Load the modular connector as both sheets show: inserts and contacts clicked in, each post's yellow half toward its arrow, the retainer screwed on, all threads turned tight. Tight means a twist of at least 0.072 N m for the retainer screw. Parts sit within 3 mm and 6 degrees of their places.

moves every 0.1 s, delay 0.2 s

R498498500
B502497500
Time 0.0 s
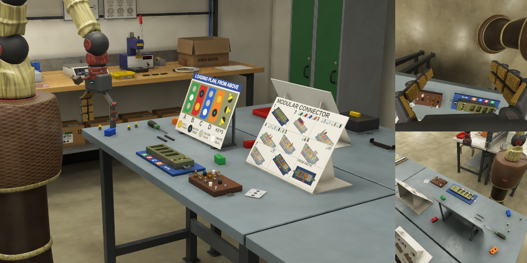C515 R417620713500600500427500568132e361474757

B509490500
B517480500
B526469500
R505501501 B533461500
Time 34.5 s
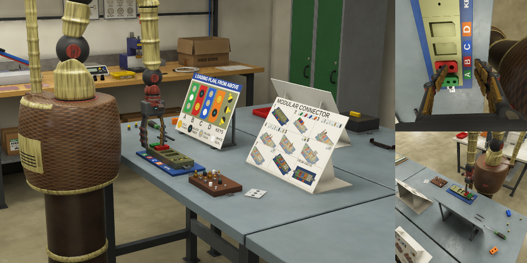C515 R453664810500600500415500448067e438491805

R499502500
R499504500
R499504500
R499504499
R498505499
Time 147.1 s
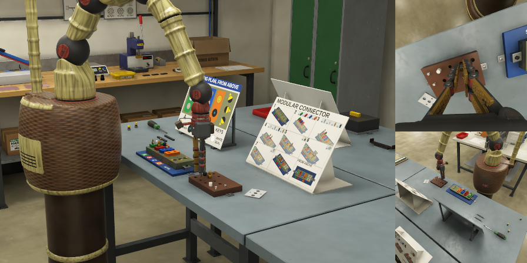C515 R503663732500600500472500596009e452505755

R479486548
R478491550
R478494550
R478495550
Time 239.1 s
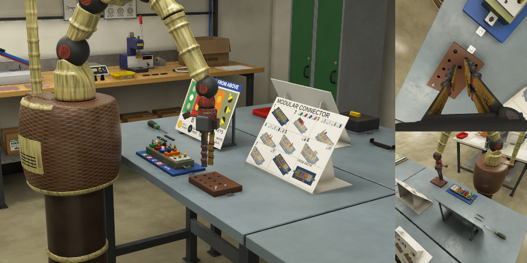C515 R510662737500600501533499595018e454506758

R522503462499488500500
R516501472499492499500
R509500484499496499500
R503499493499498499500
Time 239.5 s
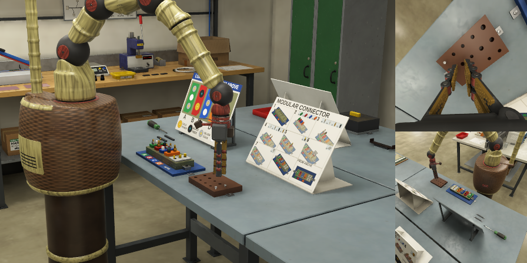C515 R522664719499600501511500599018e459515749

hold
hold
hold
R499502500
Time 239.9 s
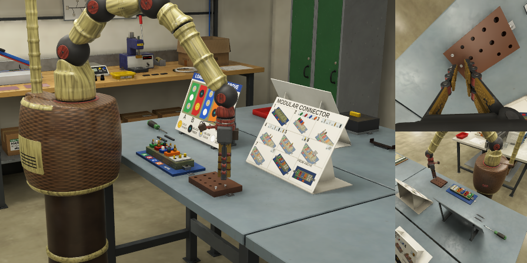C515 R524665715500600500507500600018e460518747

R498506500
R498512500
R498514500
R498513500
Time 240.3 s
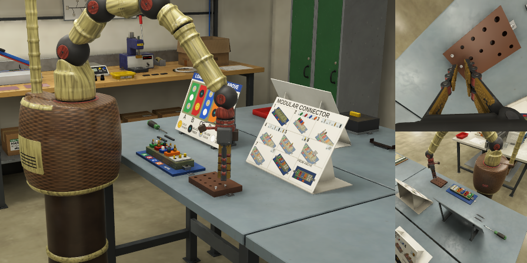C515 R524666715500600500507500600018e461519746

R498508500
R499503500
hold
hold
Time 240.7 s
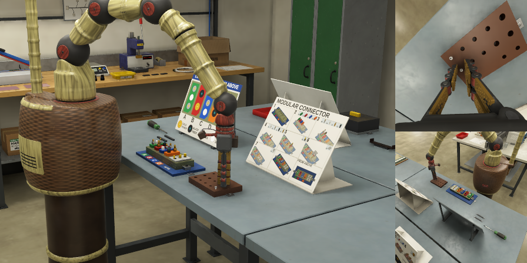C515 R524672715500600500507500600018e462523745

R498498500501500499482
hold
hold
hold
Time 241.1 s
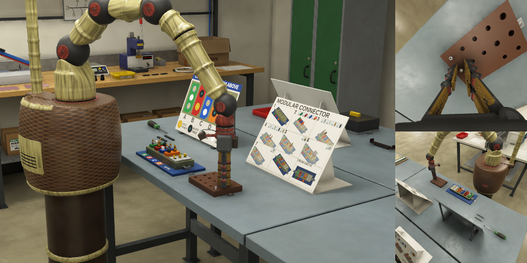C515 R524672715500600500507500600018e462523745

hold
hold
hold
hold
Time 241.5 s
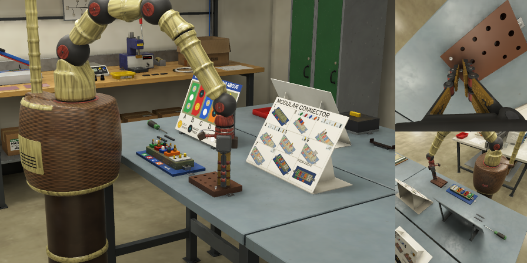C515 R524672715500600501507499600008e462523745

hold
hold
R499492500
R499486501
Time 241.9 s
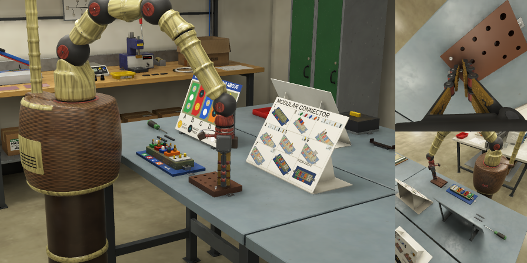C515 R524672715500600501507499600008e462523745

R498476501
R495471505
R488468517
R478472531500500501500
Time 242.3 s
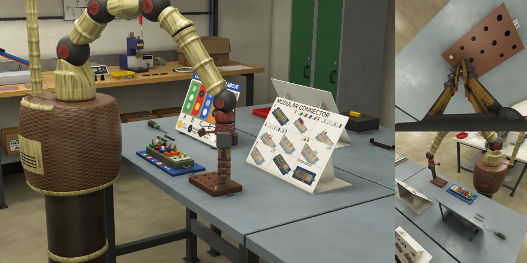C515 R524668715501600500507499600008e461519746

R471481542
R470489547
R468494548
R468494548
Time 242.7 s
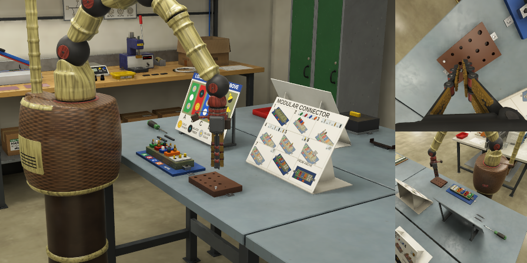C515 R517657726501600500507500600008e454507753

R468494548
R468495548
R468494548
R468494548
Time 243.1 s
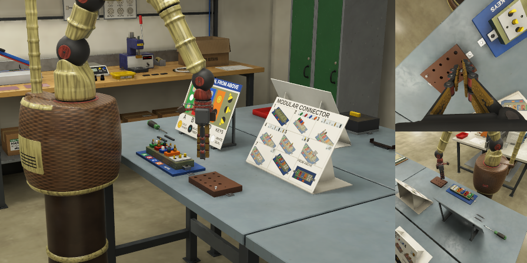C515 R504655746501600500507500600008e449498764

R467494548
R467495548
R468495548
R470498545
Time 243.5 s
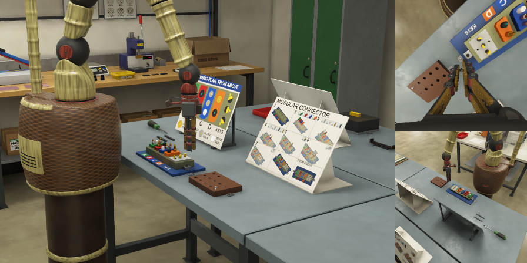C515 R491653766501600500507500600008e442491775

R477513533
R486527520
R495528508
R499519502
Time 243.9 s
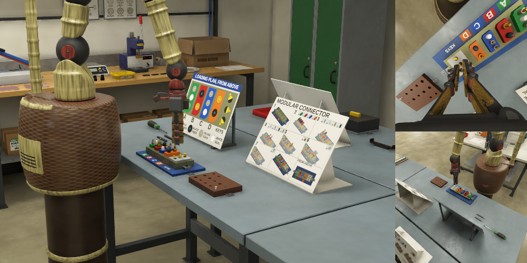C515 R479654783500600499507501600008e439489785

R499508499
hold
hold
hold
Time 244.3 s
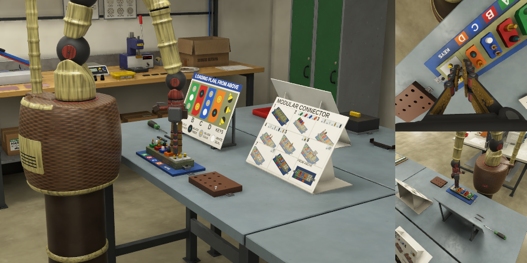C515 R478664785500600501507500600008e444495786

hold
R500501500
R499503501
R498503501
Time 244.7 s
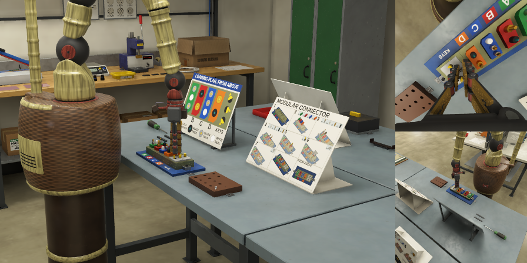C515 R478664785500600500507500600008e444495786

R498503500
R498503500
R498504500
R499504500
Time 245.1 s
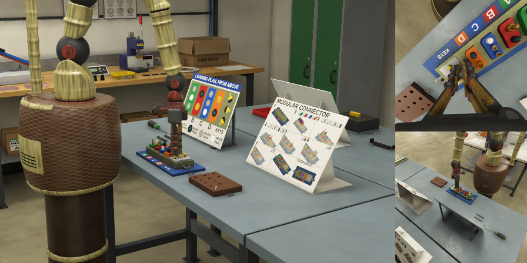C515 R478665786500600500507500600008e445496786

R498503500
R499498500
hold
hold
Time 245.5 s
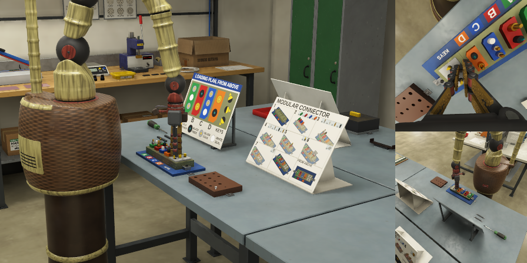C515 R478667785500600500507500600008e446498786

hold
hold
hold
R499498500500500500510
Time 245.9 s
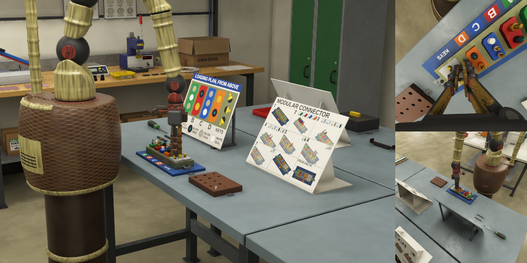C515 R478667785500600500507500600008e446498786

R499498501499500500506
hold
hold
hold
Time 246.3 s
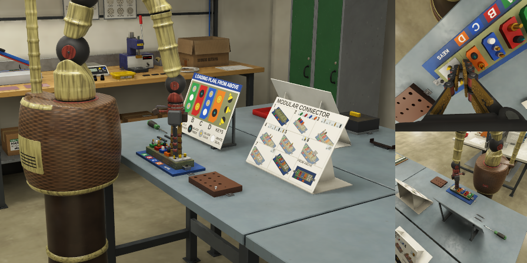C515 R478667785500600500507500600008e446498786

R498498500
hold
hold
R498496500
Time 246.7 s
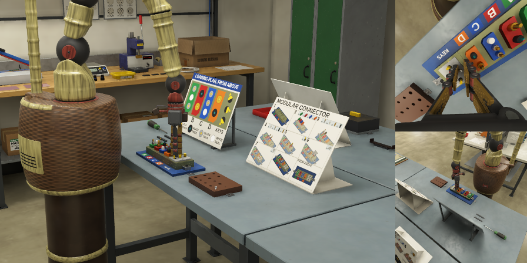C515 R478667786500600499507501600014e446498786

R498492500500501500504
R499485500500503500500
R500479497500505500500
R505474488500511500500
